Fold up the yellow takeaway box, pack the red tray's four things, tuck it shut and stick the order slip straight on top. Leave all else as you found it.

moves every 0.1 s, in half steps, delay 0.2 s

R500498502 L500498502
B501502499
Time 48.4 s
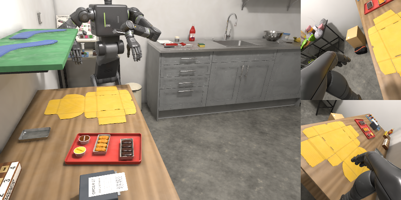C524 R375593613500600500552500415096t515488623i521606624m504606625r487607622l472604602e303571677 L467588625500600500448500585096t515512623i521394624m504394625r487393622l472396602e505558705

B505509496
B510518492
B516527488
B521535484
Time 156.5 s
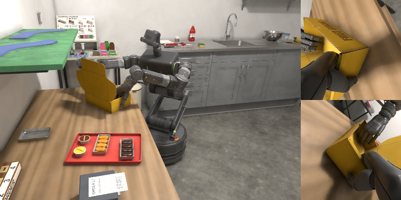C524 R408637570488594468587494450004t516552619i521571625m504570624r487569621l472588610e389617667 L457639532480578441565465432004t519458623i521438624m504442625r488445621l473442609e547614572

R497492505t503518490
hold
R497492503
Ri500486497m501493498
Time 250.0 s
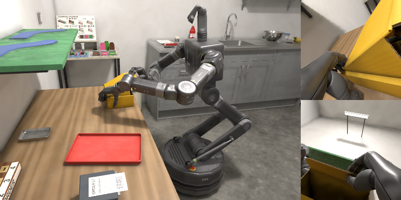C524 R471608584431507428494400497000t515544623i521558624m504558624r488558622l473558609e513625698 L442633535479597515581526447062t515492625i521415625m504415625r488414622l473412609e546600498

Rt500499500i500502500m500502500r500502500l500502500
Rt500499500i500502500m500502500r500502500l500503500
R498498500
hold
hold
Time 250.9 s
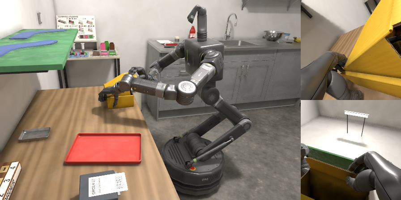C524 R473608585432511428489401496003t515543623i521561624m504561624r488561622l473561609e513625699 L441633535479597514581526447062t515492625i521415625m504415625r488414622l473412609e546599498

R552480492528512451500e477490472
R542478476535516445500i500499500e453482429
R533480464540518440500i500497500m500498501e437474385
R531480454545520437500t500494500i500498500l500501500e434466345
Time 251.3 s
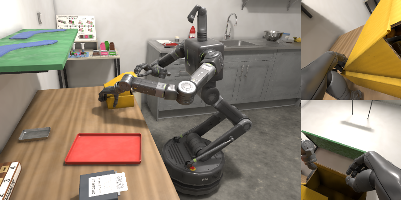C524 R483606584436544437457412482003t515543623i521560624m504561623r488561622l473561609e510623695 L442633535479597514581526447063t515492625i521414625m504415625r488414622l473412609e546599498

R530480452549522436500t500492501i500500501e447454319
R531480454548522438500t500492501m500500501l500501500e466446321
R528482461543518443500i500502501l500501500e476430350
R523488466536516449500i500501500m500501501e469398398
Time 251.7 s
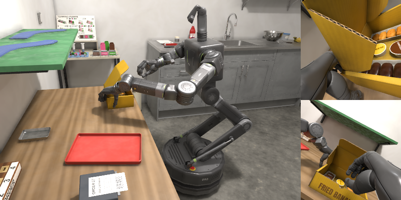C524 R489603576457583465422446469008t515536624i521559625m504560624r488561621l473562609e499615663 L441633535479597514581526447063t515492625i521414625m504415625r488414622l473412609e546599498

R516488478528514461500e463378445
R508490490t500499500e477414479
R502496502505504493500e493466495
hold
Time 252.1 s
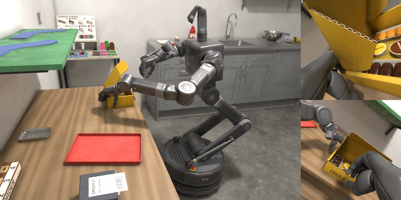C524 R494602571479597486408475469011t515534624i521560625m504560625r488561621l473563609e494596649 L441633535479597514581526447063t515492625i521414625m504415625r488414622l473412609e546599498

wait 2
R502498502
R503500503
R501502504
hold
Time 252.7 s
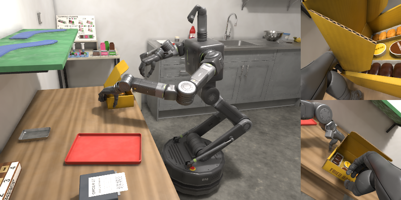C524 R494602571479597486408476469012t515533624i521560625m504560625r488561621l473563609e494596649 L441633535479597515581526447063t515492625i521414625m504415625r488414622l473412609e546599498

hold
hold
R487484497503500495500t500504500i500496500m500496500r500496500l500496500e492476502
R469468491504500489500m500495500r500495500l500495500e486448503
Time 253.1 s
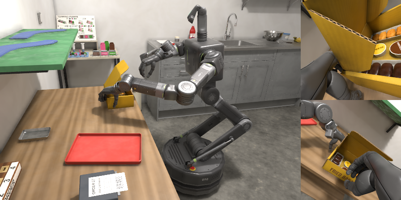C524 R493602571479597485408476469012t515533624i521560625m504560625r488561621l473563609e494596649 L441633535479597514581526447063t515492625i521414625m504415625r488414622l473412609e546599498

R447448483505502485500t500504500i500495500m500495500r500495500l500495500e483414506
R434438480506502480500t500504500i500495500m500495500r500495500l500495500e485396507
R432432479507502478500t500504500i500495500m500495500r500495500l500495500e491390504
R436438480505502478500t500504500i500495500m500496500r500496500l500496500e500400498
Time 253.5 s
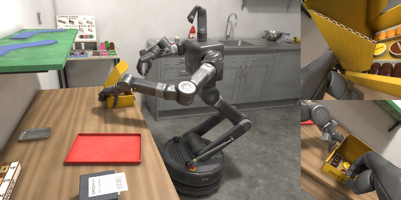C524 R486596569487599489406484469003t515537624i521556625m504555625r488556622l473558609e491581650 L441633535479597514581526447063t515492625i521414625m504415625r488414622l473412609e546599498

R449450485505502485500t500504500i500497500e505420495
R460462488504502489500t500503499i500497499e507438496
R474484494t501514495i499491496m501496498e505464495
R483502496t502516494i499490496m501495498e502484500
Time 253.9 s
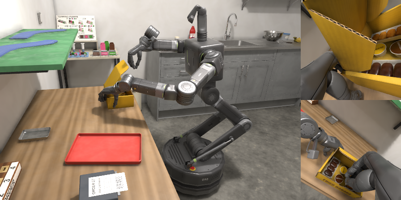C524 R475585565500600493405498470000t515541625i521552626m504551625r488551622l473553609e491564650 L441633535478597514581526447063t515492625i521414625m504415625r488414622l473412609e546599498

R501524504t501507498i499495498m500498499e497506507
R516542509498500502500t501502499i499497499m500501500
R521554510498500502500 Li500501500
R518558508498500502500i500497499m500502501
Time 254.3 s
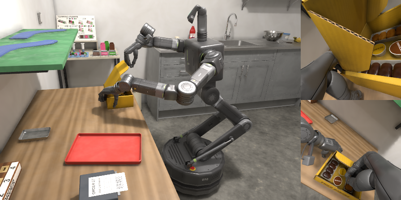C524 R473586564502600494404500470000t515542624i521551626m504548624r488551622l473553609e491564651 L442633535479597514581526447063t515492625i521414625m504415625r488414622l473412609e546599498

R512556506498500502500
R505556505498500502500
R500554502498500502500
R496550501 Li500501500
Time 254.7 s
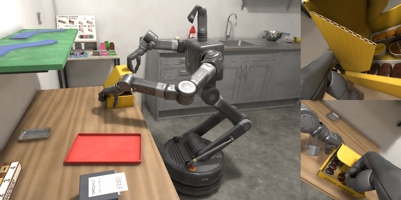C524 R476597565499600493404497470000t515541624i521551626m504548624r488551622l473553609e490570653 L442633535479597515581526447063t515492625i521414625m504415625r488414622l473412609e546599498

R492546500498500502500
R487542499e499518504 Li501502500
R483536498498500502500
R481528496
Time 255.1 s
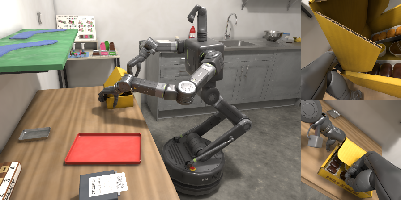C524 R475606565498600492405495471000t515541624i521551626m504548624r488551622l473553609e490575654 L441633535479597515581526447063t515492625i521414625m504415625r488414622l473412609e546599498

R481522496500500502500
R481516498498500502500
R489508498498500502500m500501500
R494504501
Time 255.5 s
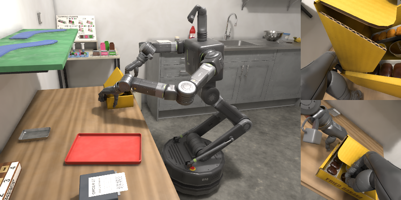C524 R471612563496600492405494471000t515541624i521551626m504548625r488551622l473553609e490577654 L441633535479597515581526447062t515492625i521415625m504415625r488414622l473412609e546599498

hold
Li500501501
hold
R518498508t500501500i500501500m500503501r500502500l499502500
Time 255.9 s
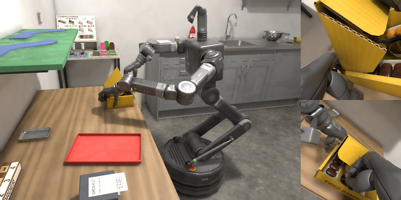C524 R469613563495599491405493471000t515541624i521551626m504548624r488551622l473553609e490578654 L441633535479597514581526447062t515492625i521415625m504415625r488414622l473412609e546599498

R549496518t500490501i501511502m499511502r499512501l498511501
R582488527t500478501i500522501m499523502r500524501l499521501
R604476534t500476500i500523500m500524502r500519500l501519501e499490504 Li500501500
R595448530m500518499r501510499l501513500e500452500 Li500501499
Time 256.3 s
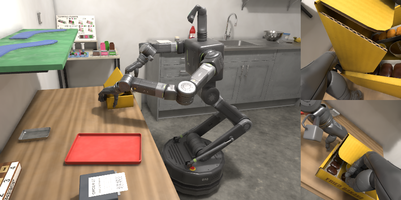C524 R475613565495599491405493471004t515537624i522557627m504554625r487558622l471560610e490578655 L441633535479597515581526447063t515492625i521414626m504415625r488414622l473412609e546599498

R562410521i499508499m501513498r500507499l501509499e502406502
R512388506m500505499e509386502
R463392490502500498500m500501500e512412497
R423418478501500496500
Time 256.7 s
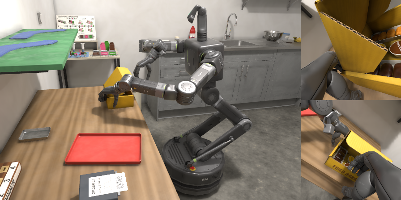C524 R490601569495599491405492471046t515516624i521577626m504578625r488575622l472578610e490564656 L442633535479597515581526447062t515492625i521415625m504415625r488414622l473412609e546599498

R401456471501500496500
R401484471501500496500
R413496477
R441498485
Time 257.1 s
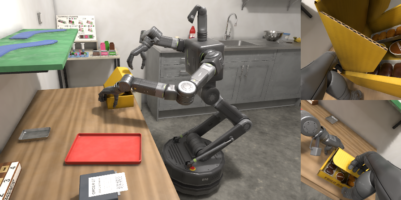C524 R475587565498600492404496471047t515516624i521578626m504578625r487578622l472581610e492558653 L441633535479597515581526447062t515492625i521415625m504415625r488414622l473412609e546599498

R472500494
hold
hold
R503498503500500500500 Li500499500
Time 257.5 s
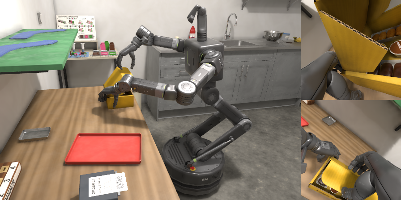C524 R464587562499600492404497471047t515516624i521578626m504578625r487578622l472581610e492559650 L441633535479597514581526447062t515492625i521415625m504415625r488414622l473412609e546599497

hold
hold
R489514498505500493500
R474530496507500486500
R468542493511500483500e507510466
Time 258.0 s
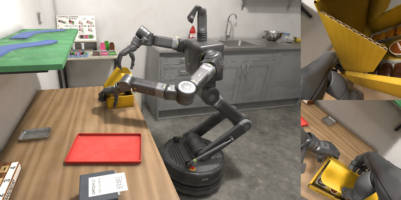C524 R464588562499600493404497471047t515516624i521578626m504578625r487578622l472581610e492560650 L441633535479597514581526447063t515492625i521414625m504415625r488414622l473412609e546599498

R470542494509500486500e507506476
R490538500503500503500e500506498
R510540508495500522500e490516527
R521544512486500540500
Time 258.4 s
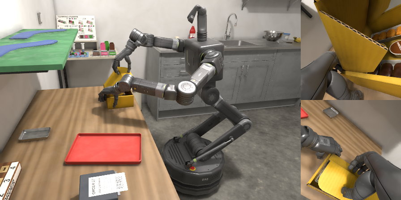C524 R458596560509600499405509471048t515515624i521578626m504578625r487578622l472581610e493561646 L441633535479597515581526447063t515492625i521414625m504415625r488414622l473412609e546600497

R521548510484500549500t500502500
R514546507486500546500 Li500501500
R509540504488500536500
R502534502491500525500t499503500 Li500501501
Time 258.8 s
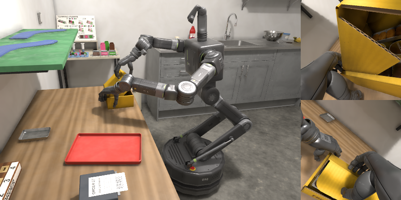C524 R461604561483598491406481471049t516514624i521578626m504578625r487578622l472581610e490566653 L442633535478597514581526447063t515492625i521414625m504415625r488414622l473412609e546600497

R498530502494500520500
R498526502496500517500t500504500e500514498
R500524502495500515500
R503522503495500513500 Li501501500
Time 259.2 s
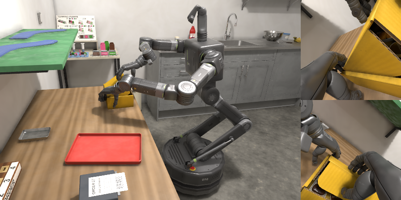C524 R461611561467593486411464472048t515514624i521578626m504578625r487578622l472581610e490570654 L441633535479597515581526447063t515492625i521414626m504415625r488414622l473412609e546599498

R505522505494500512500
R505518505 Li501502500
R507516505t500504500
R507514505502502498500i501500499
